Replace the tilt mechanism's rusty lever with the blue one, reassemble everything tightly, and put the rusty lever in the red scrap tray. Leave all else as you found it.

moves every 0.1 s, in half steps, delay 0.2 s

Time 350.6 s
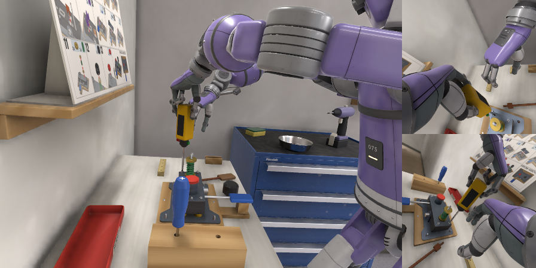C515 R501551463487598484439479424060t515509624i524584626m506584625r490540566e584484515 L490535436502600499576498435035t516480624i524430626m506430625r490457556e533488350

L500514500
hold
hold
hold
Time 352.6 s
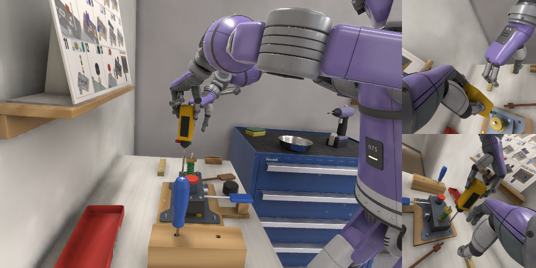C515 R500551463487598484439479424060t515509624i524584626m506584625r490540566e584484515 L490535436501600499577498437032t532480624i521429625m506436624r490457556e533488350

Lt481455481
hold
Lt480455481
L501510502
L503502501
L502498499499498498500
L500498500500482500500
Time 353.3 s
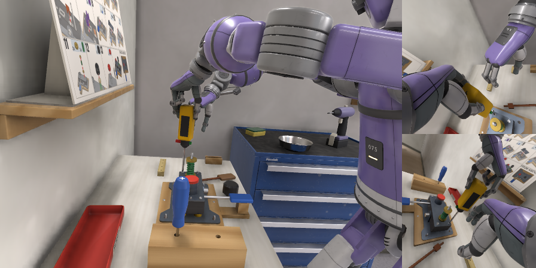C515 R501551463487598484439479424060t515509624i524584626m506584625r490540566e584484515 L490535436502600499578498437033t530480624i521429626m506435624r490457556e533488350

L502498499500462500500
L501498497500438500500
L499500496500430500500t486456480i500526491m500516493
L499500496500436500500t491457481i499525492m499519492e509486544
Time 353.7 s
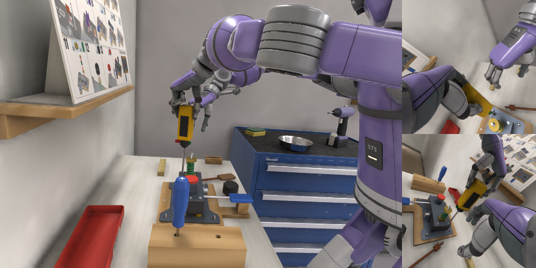C515 R500551463487598484439479424060t515509624i524584626m506584625r490540566e584484515 L490535436502600499587498451034t523480624i522428626m506432625r490457556e534487352

L499500496499452498500t495458482i498524493m499521492
L501498497499468498500t498458483i496521494
L503498498499484498500t503459484m498523491
Lt506459484
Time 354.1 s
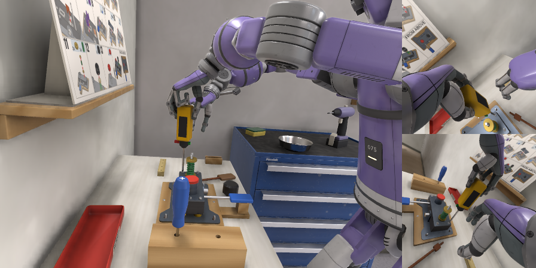C515 R500551463487598484439479424060t515509624i524584626m506584625r490540566e584484515 L490535436502600500600498496034t506478623i526431625m508428626r490457556e536484361

L502498499t509458484
hold
L502498499499502498500t511458484m496523491
hold
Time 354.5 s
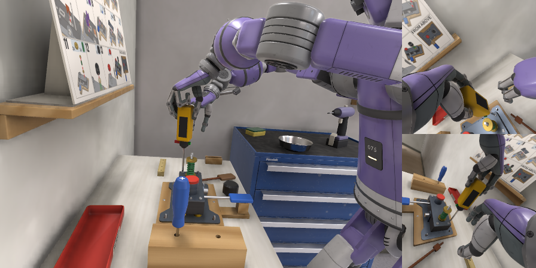C515 R500551463487598484439479424060t515509624i524584626m506584625r490540566e584484515 L490535435502600500600498504033t503479623i525432625m509428626r490457556e536484363

Lt513457483i496519493
L502492499
L500482500t514457483i496520493
L500472500
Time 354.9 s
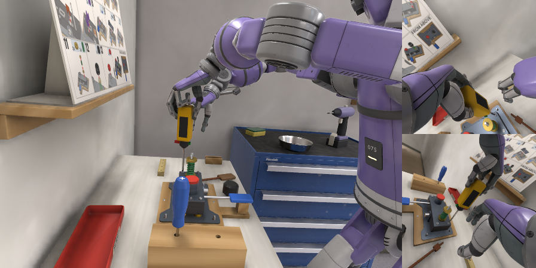C515 R500551463487598484439479424060t515509624i524584626m506584625r490540566e584484515 L490535435502600500600498503034t505479623i525431625m507428626r490457556e536484363

L500466500
L503472501499502498500t512456482i497522492
L504484502500506500500
L508494505500512500500
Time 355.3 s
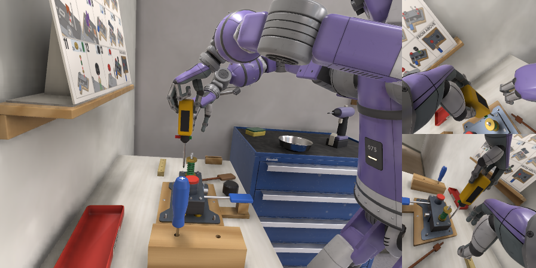C515 R500551463487598484439479424060t515509624i524584626m506584625r490540566e584484515 L490530435502600499600498503035t510480624i524430625m507429625r490457556e536482363

L512498507501520502500e497492485
L518498510501528502500
L521496510501534502500t508455481i498523492
L521496510500536500500
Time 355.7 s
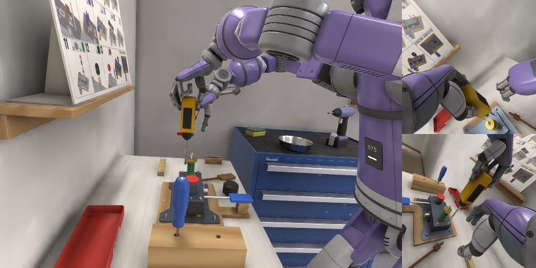C515 R500551463487598484439479424060t515509624i524584626m506584625r490540566e584484515 L492528436502600499600498492035t513480624i523430625m506430625r490457556e536481362

L520498506500536500500
L521500503500536500500
L523500499500536500500
L524500496500536500500
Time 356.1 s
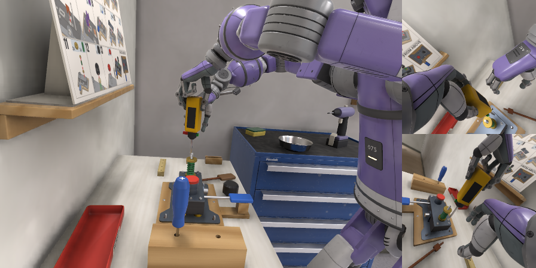C515 R500551463487598483439479424060t515509624i524584626m506584625r490540566e584484515 L497528438501600499594499466035t514480624i524430625m507430625r490457556e535481356

L523502495501536497500t508455481e496504469
L518502495501532497500
L514502496499528498500
L511508498499520498500
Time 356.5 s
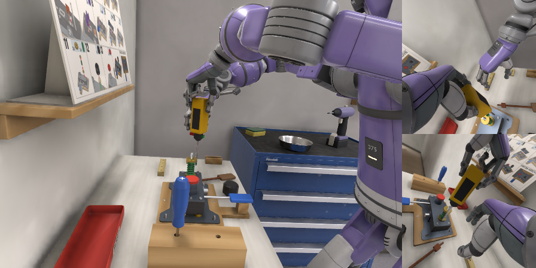C515 R500551463487598484439479424060t515509624i524584626m506584625r490540566e584484515 L502529437501600499582498443035t516480624i524430625m507430625r490457556e534483350

L508514497
L504514499
L502508499
hold
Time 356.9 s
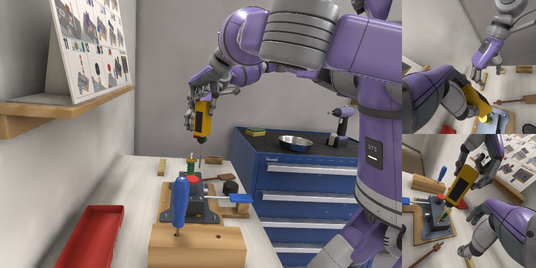C515 R500551463487598484439479424060t515509624i524584626m506584625r490540566e584484515 L504531437502600498575498434035t517481624i524430626m507431625r490457556e534485347

L500498500
hold
L498498501
L496498501
L496498501
hold
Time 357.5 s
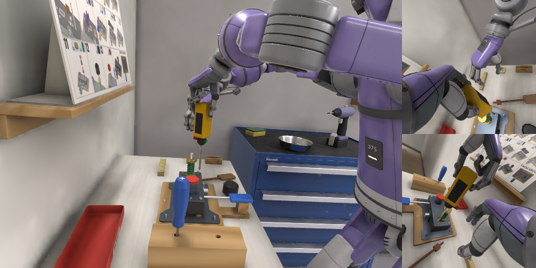C515 R500551463487598484439479424060t515509624i524584626m506584625r490540566e584484515 L503532437502600498575498434035t517481624i524430625m507431625r490457556e533486347

L500498500
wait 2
L500502500t504455481m499520491
L500506500
L500510500
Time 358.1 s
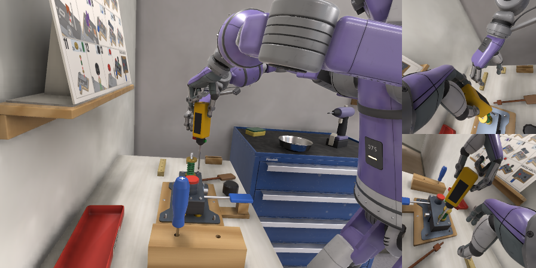C515 R500551463487598484439479424060t515509624i524584626m506584625r490540566e584484515 L503532437502600498575498434035t517481624i524430625m507431625r490457556e533486347

L502512499
L502514499
L500514500
L499516498
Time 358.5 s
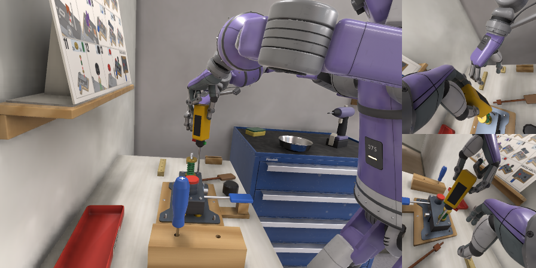C515 R500551463487598484439479424060t515509624i524584626m506584625r490540566e584484515 L503534437502600498575498434035t517481624i524430625m507431625r490457556e533487347

hold
hold
hold
hold
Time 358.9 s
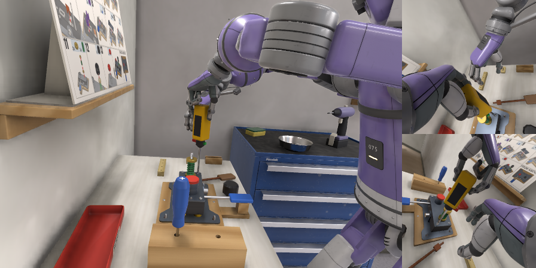C515 R501551463487598484439479424060t515509624i524584626m506584625r490540566e584484515 L503534437501600499575498434035t517481624i524430625m507431625r490457556e533487347

hold
hold
hold
hold
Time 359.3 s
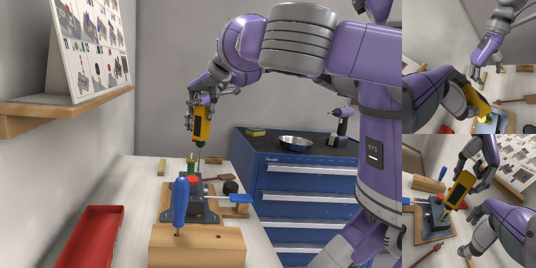C515 R501551463487598484439479424060t515509624i524584626m506584625r490540566e584485515 L503534437501600499575498434035t517481624i524430625m507431625r490457556e533487347

hold
hold
hold
hold
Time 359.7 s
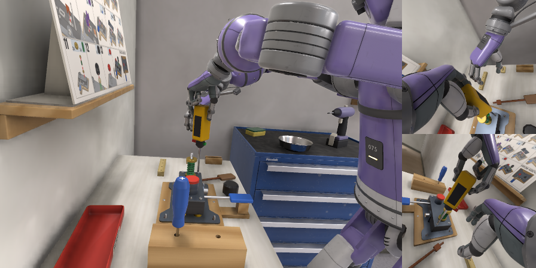C515 R500551463487598484439479424060t515509624i524584626m506584625r490540566e584484515 L503535437501600499575498434035t517481624i524430625m507431625r490457556e533487347

L500514500
hold
L501514497
Lt503455481m498519492
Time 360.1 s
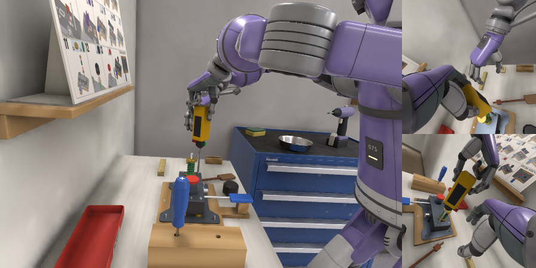C515 R500551463487598484439479424060t515509624i524584626m506584625r490540566e584484515 L503535437501600499575498434035t517481624i524430625m507431625r490457556e533488347

L499514498
hold
hold
L501514497
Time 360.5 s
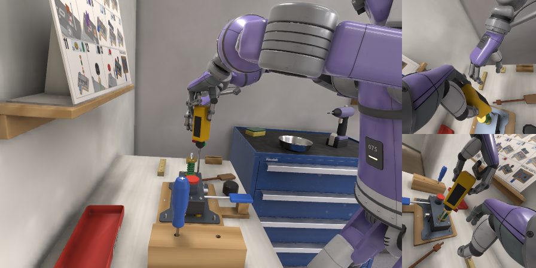C515 R500551463487598484439479424060t515509624i524584626m506584625r490540566e584484515 L503535437501600499575498434035t516480624i524430625m506430625r490457556e533488347

hold
hold
L499514498
hold
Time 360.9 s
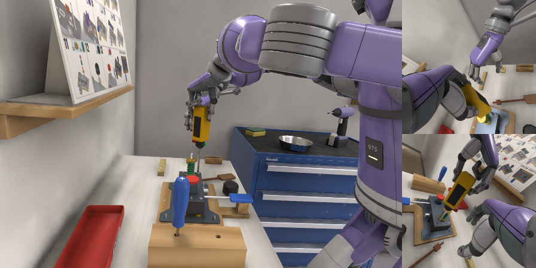C515 R500551463487598484439479424060t515509624i524584626m506584625r490540566e584484515 L503535437501600499575498434035t515480624i524430625m506430625r490457556e533488347

hold
L500514500
hold
hold
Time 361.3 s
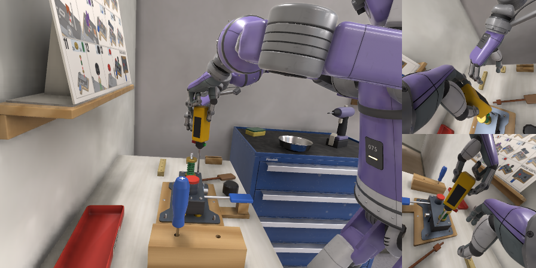C515 R500551463487598484439479424060t515509624i524584626m506584625r490540566e584484515 L503535437501600499575498434035t517480624i524429625m506430625r490457556e533488347

hold
Lt497456482i498526492m500518493
hold
Lt489456482m500514494
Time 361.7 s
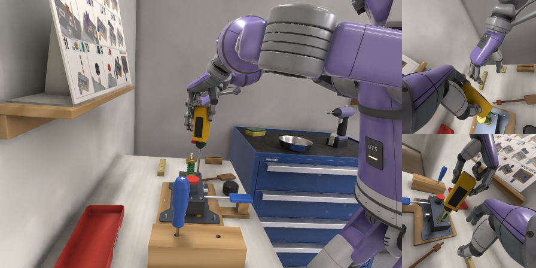C515 R500551463487598484439479424060t515509624i524584626m506584625r490540566e584484515 L503535437502600499576498435034t525479624i523428625m505433624r490457556e533488347

Lt485456482m500512495
hold
Lt489456482m500516494
hold
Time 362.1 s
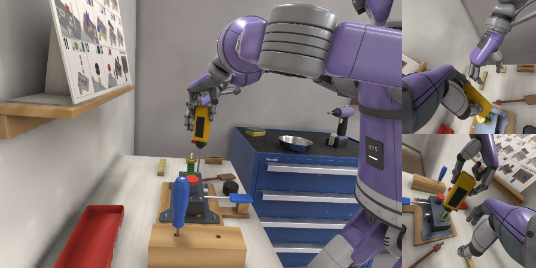C515 R501551463487598484439479424060t515509624i524584626m506584625r490540566e584484515 L503535437501600499576498435034t525480624i524428626m506433624r490457556e533488347

Lt488456482
L501514497
L501514497498504501500t486456481m499515494
hold
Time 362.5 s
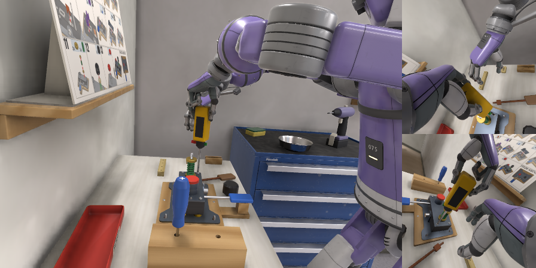C515 R501551463487598484439479424060t515509624i524584626m506584625r490540566e584484515 L503535437501600499577498436034t525480624i523428626m506433624r490457556e533488347

hold
L498506497
L498498497497502499500
L498498497500490500500
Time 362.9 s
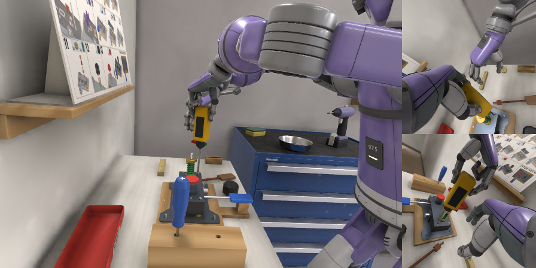C515 R501551463487598484439479424060t515509624i524584626m506584625r490540566e584484515 L503535437501600499577499436035t523480624i523428626m506432624r490457556e533488347

L498498497500474500500
L499498496500458500500
L498500497498448501500t490457481i498525492m500519492
L499500498498452501500
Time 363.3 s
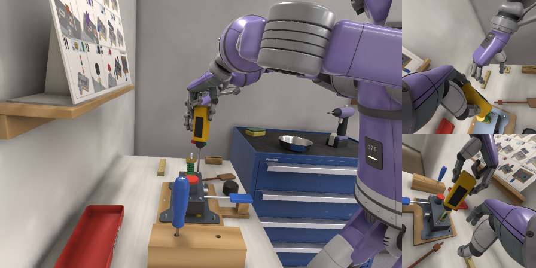C515 R500551463487598484439479424060t515509624i524584626m506584625r490540566e584484515 L503535437501600499583498445035t519479624i524428626m506430625r490457556e533487348

L501498497500464500500t497458483i497523493m500522491
L499498496500474500500e504490517
L502498496499482498500t504459484i497520493m498523491
L501498497497490499500t507459484
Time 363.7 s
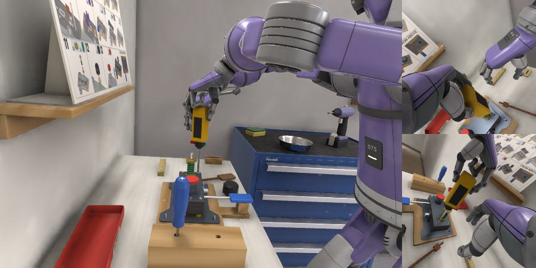C515 R500551463487598484439479424060t515509624i524584626m506584625r490540566e584484515 L502535437501600499597499476034t505478623i525430625m508428626r490457556e534485355

L502496499t509458484
L502496499499502498500t511458484i496518494m497523491
Lt513458484
hold
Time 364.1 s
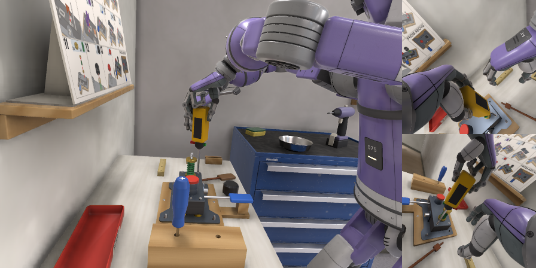C515 R500551463487598484439479424060t515509624i524584626m506584625r490540566e584484515 L502535436501600499599499486033t502479623i526433625m508428625r490457556e535484357

L500486500t514457484i496519494
L500476500
L500468500t514457483i496520493
L503468498
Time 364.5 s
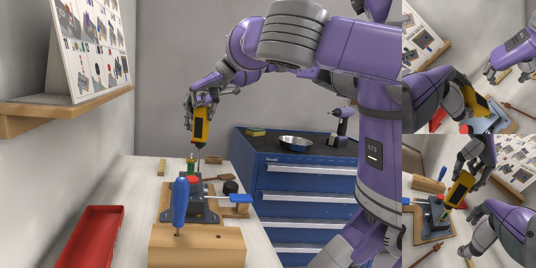C515 R500551463487598484439479424060t515509624i524584626m506584625r490540566e584484515 L502534436501600499599499485034t505479623i525432625m507428625r490457556e535484357

L509476492499502498500t513456483i497522493
R502500499t500498500i500503500m500503500 L519484481500506500500
R509506492503494501500t500497500 L535480458500514500500e496486443
R520512482506486498500 L545470437503520501500e498480416
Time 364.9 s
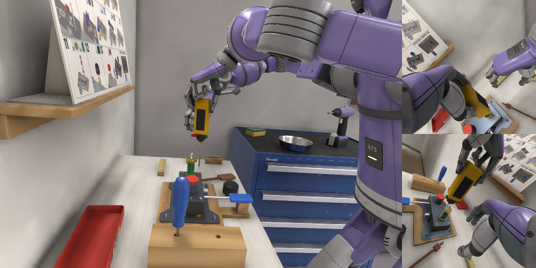C515 R500551463487598484439479424060t515509624i524584626m506584625r490540566e584484515 L503528435502600499599498484035t511480624i524430625m506429625r490457556e535481356

R540524467509474496500 L536458419502526499500e503478395
R555534452513464494500 L516448411500532500500
R567544442515456493500 L498438408500536500500
R573548436516452492500 L485438407499536498500t508455482i496523492
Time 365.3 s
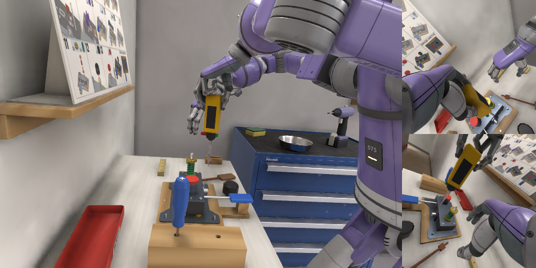C515 R505554459490598486447483417065t515507624i524587626m506587625r490540566e583485515 L511523424501600500596499471035t514480624i525430626m506430625r490457556e535478341

R578554433517448494500 L482438402501536497500
R576556437517450494500 L485442400501536497500
R565558446511464495500 L495450396500534500500e542508406
R554560455503476498500e488558489 L502456394500532500500e551506410
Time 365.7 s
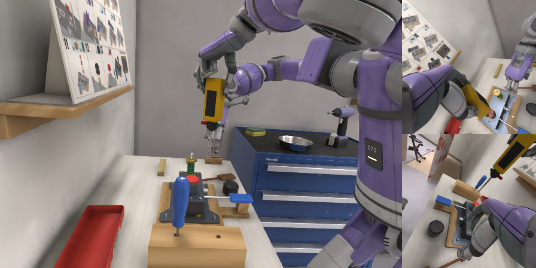C515 R520564447498600496477495403066t515507624i524587626m506587625r490540566e580496515 L509510404501600500585499448035t516480624i524430626m506430625r490457556e539477318

R537550469500486500500 L513466391497526499500
R521532481500492500500 L518476393497522499500
R509516492 L526480390497520499500
L530486392499520498500
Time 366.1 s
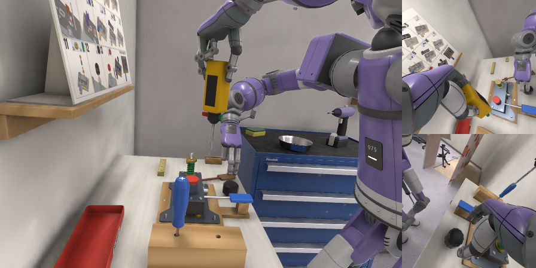C515 R531576437500600500497500400066t515507624i524587626m506587625r490540566e578509513 L509502382501600499572499430035t517481624i523429626m506431625r490457556e549479299

R500500500 L532488398499518498500t504455482i498525492m500519492
L528492410497516499500e558512450
L520494435497512499500e543504467
L512496459499508498500
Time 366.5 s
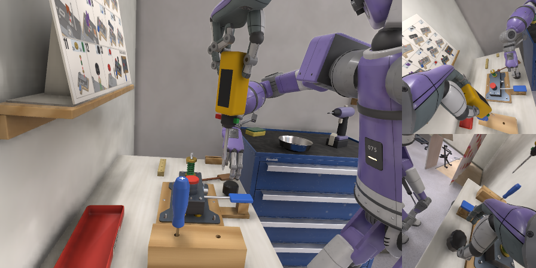C515 R532578436500600500499500400066t515507624i524587626m506587625r490540566e578511513 L515499360501600499561499421035t517481624i524429626m506431625r490457556e561484284

L504498481
hold
hold
hold
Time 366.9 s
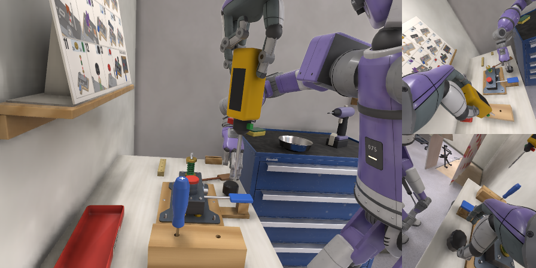C515 R532578436500600500499500400066t515507624i524587626m506587625r490540566e578511513 L518498350501600498556498417035t517481624i525430626m507431625r490457556e568485279

R500508500
R500520500
R502538499
R502548499t500503500i500498500m500497500
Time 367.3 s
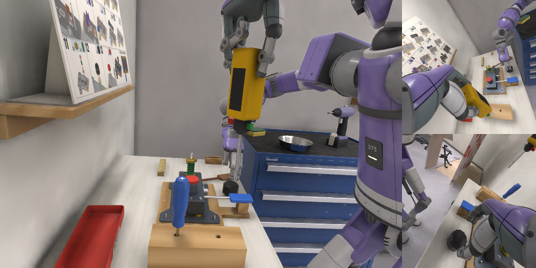C515 R532578436500600500499500400066t515507624i524587626m506587625r490540566e578511513 L518498350501600498556498417035t517481624i525430626m507431625r490457556e568485279

R500548500500498500500t500505500m500498500
R500542500t501512500i500495500m500495500r500500498
R500534500t500502500i500499500m500499500r500500499
R500526500t500497500r500500501
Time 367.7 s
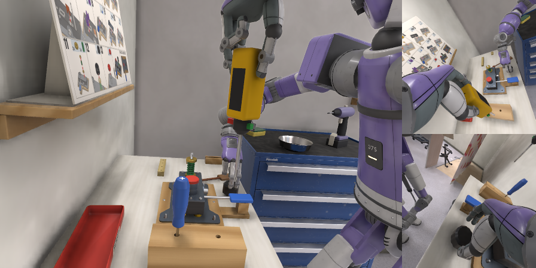C515 R532587436500600500499500400062t515509624i524585626m506585625r490540566e578517511 L517498350501600498556498417035t517481624i525430626m507431625r490457556e568485279

R502516499r500500501
hold
hold
Rt500503500i500498500m500497500
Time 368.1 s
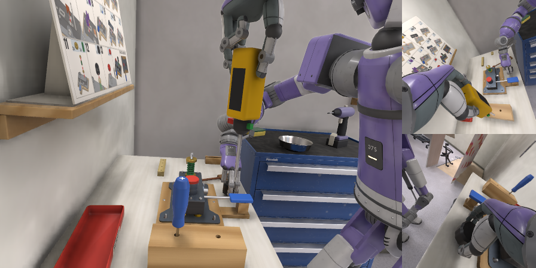C515 R532593436500600500499500400059t515510624i524584626m506584625r490540566e578521510 L517498350501600498556498417035t517481624i525430626m507431625r490457556e568485279

Rt500506500i500492500m500492500
Ri500490500m500495500
Rt500505500i500495500m500495500
Rt500504500i500496500m500496500
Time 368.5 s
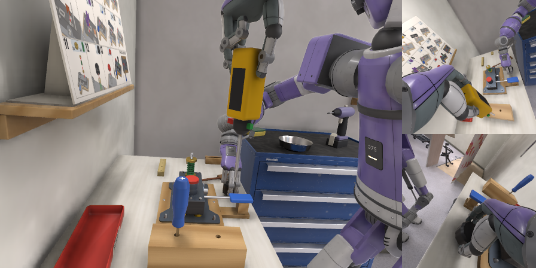C515 R532593436500600500499500400051t515513624i524579626m506579625r490540566e578521510 L517498350501600498556498417035t517481624i525430626m507431625r490457556e568485279

Rt500507499m500497499r500500499
Rt501515498i499492499m500494498r500500497
Rt502522496i499489498m500491497
Rr500500497
Rt502522496i499487498m500489498r500500497
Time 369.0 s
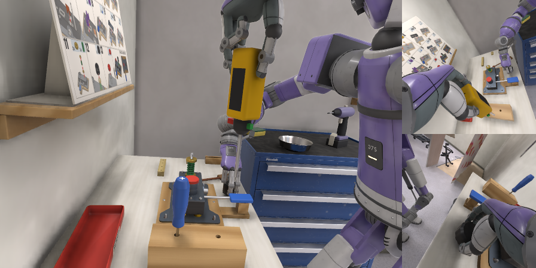C515 R532593436500600500499500400046t515516624i524576626m506577625r490540565e578521510 L517498350501600498556498417035t517481624i525430626m507431625r490457556e568485279

Rr500500497
Rr500500497
hold
Rr500501497
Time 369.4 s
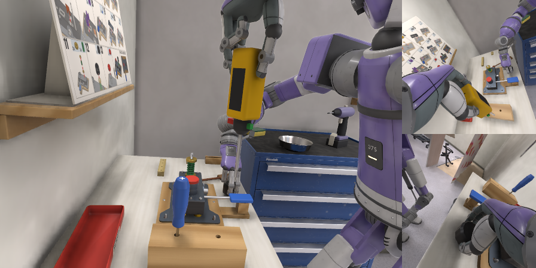C515 R532593436500600500499500400045t515516624i524575626m506576625r490540561e578521510 L517498350501600498556498417035t517481624i525430626m507431625r490457556e568485279

hold
R500498500
R500488500500498500500r500501499
R501472502500494500500
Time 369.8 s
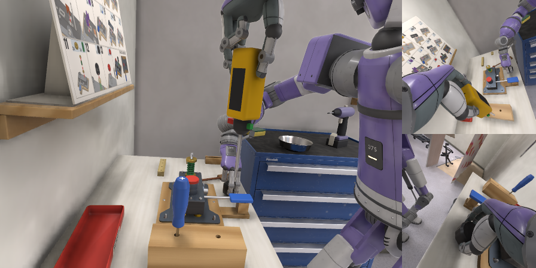C515 R532593436500600500499500400045t515516624i524575626m506575625r490541558e578521510 L517498350501600498556498417035t517481624i525430626m507431625r490457556e568485279

R500446500500488500500
R500422500500482500500t502522496r499501499
R498406501500478500500
R497398499500476500500
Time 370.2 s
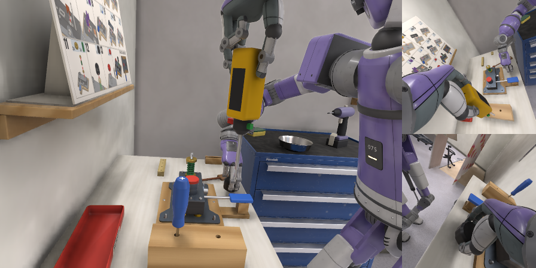C515 R533587436500600500504500400045t515516624i524575626m506575625r490542557e577518511 L517498350501600498556498417035t517481624i525430626m507431625r490457556e568485279

R490392499500472500500
R478396495499470498500
R454408492499464498500
R432428487499460498500
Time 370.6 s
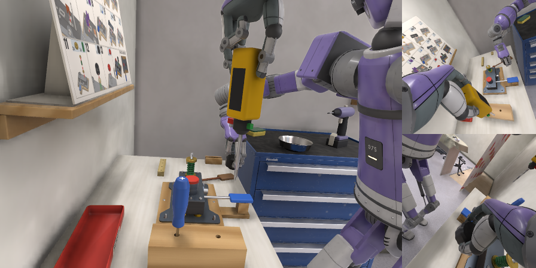C515 R532566436499600500521500402045t515516624i524575626m506575625r489543556e574513511 L518498350501600498556498417035t517481624i525430626m507431625r490457556e568485279

R410454482500460500500
R400480479502464499500e393528412
R399492477502466499500t502521496i498489497m500491497e401500417
R410498480501470502500e419474434
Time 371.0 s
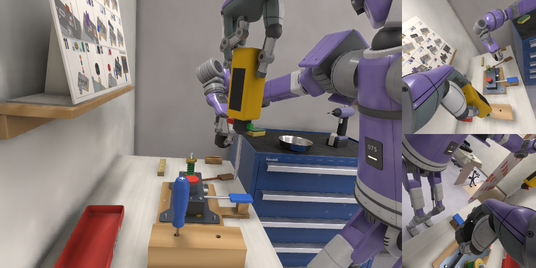C515 R519550434500600499547499412045t515516624i524575626m506575625r489543556e557523500 L517498350501600498556498417035t517481624i525430626m507431625r490457556e568485279

R434508486501480502500e446470454
R460520493501488502500t502522496i499488498m500490498e471486471
R481526496501494502500e487500484
R493526500
